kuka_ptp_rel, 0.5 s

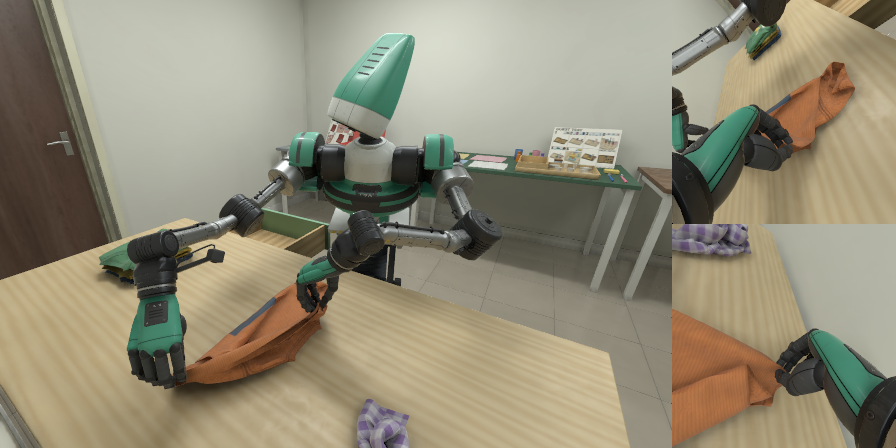R joints 74 24 -28 50 54 -72 -28, 728 -251 843, -1 0 -100, 85 52 -1, 2, tips 16 41 122, 20 58 125, 4 58 125, -12 52 122, -28 55 110. L joints 78 17 -59 79 90 -83 -49, 519 -51 865, -1 0 -100, 23 97 0, 0, tips 16 -43 122, 21 -56 126, 4 -55 125, -13 -51 122, -27 -53 109. Torso joints 173. Base. Camera 1064 102 1286, -90 -19 -38, -21 98 -1

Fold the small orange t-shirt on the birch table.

R: PTP_REL {A1 -0.36, A2 0.64, A3 0.23, A4 1.11, A5 0.19, A6 -0.61, A7 0.25}
R: GRIP(0.0)
L: PTP_REL {A1 4.44, A2 -3.00, A3 -0.20, A4 2.68, A5 0.08, A6 -0.42, A7 9.41}
L: SET_thumb({thumb_x -0.1, thumb_y -1.1, thumb_z 0.3})
L: SET_middle({middle_x -0.3, middle_y 1.4, middle_z -0.7})
L: SET_little({little_x -0.1, little_y 1.0, little_z 0.0})
